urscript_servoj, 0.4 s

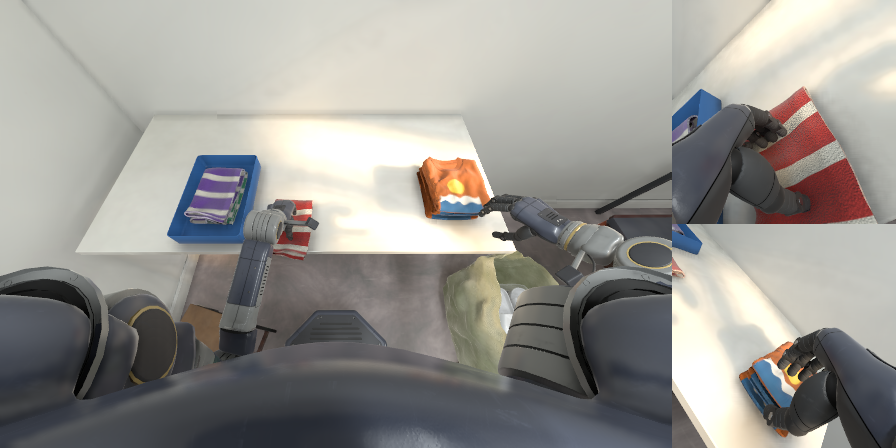R joints -56 -53 90 106 103 -64 -59, 358 -388 176, 32 19 -93, 81 46 38, 45, tips 15 17 124, 21 77 126, 4 76 125, -12 76 122, -28 79 109. L joints 16 -5 -27 108 -10 -66 12, 434 142 29, 2 0 -100, -100 -1 -2, 75, tips 15 -2 125, 21 -92 126, 4 -93 126, -13 -91 122, -28 -91 108. Torso joints 624. Base. Head 0 62. Camera 95 -2 666, 47 0 -88, 0 -100 0
servoj([-0.9694, -0.9228, 1.5787, 1.8429, 1.7931, -1.1234, -1.0338]) # right
rq_move(136) # right
set_thumb([0.015, 0.017, 0.124]) # right
set_index([0.021, 0.077, 0.126]) # right
set_middle([0.004, 0.076, 0.125]) # right
set_ring([-0.012, 0.076, 0.122]) # right
set_little([-0.028, 0.079, 0.109]) # right
servoj([0.2855, -0.0956, -0.4734, 1.8825, -0.1732, -1.1473, 0.2023]) # left
rq_move(55) # left
set_thumb([0.015, -0.002, 0.125]) # left
set_index([0.021, -0.092, 0.126]) # left
set_middle([0.004, -0.093, 0.126]) # left
set_ring([-0.013, -0.091, 0.122]) # left
set_little([-0.028, -0.091, 0.108]) # left
set_torso([0.624])
set_base([0.000, 0.000, 0.0000])
set_head([-0.0009, 1.0808])

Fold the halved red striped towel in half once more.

set_thumb([0.015, 0.017, 0.125]) # right
set_ring([-0.012, 0.077, 0.122]) # right
set_little([-0.028, 0.078, 0.109]) # right
servoj([0.2856, -0.1018, -0.4722, 1.8879, -0.1742, -1.1505, 0.2004]) # left
rq_move(5) # left
set_thumb([0.015, 0.008, 0.124]) # left
set_index([0.022, -0.100, 0.125]) # left
set_middle([0.004, -0.101, 0.125]) # left
set_ring([-0.012, -0.098, 0.121]) # left
set_little([-0.028, -0.098, 0.105]) # left
set_base([0.000, 0.000, 0.0002])
